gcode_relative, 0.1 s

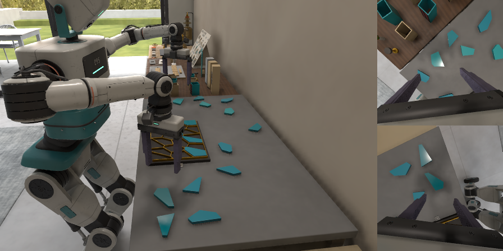R 432 -282 89, 0 0 -100, -94 33 0, 88. L 390 420 141, 0 -1 -100, 93 -37 0, 128. Base. Camera 573 -956 568, -8 89 -45, 100 9 0

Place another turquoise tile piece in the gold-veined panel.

T1 G91 G1 X4.3 Y-26.9 Z-6.6 A0.0 B-0.1 C-8.3 S88.4
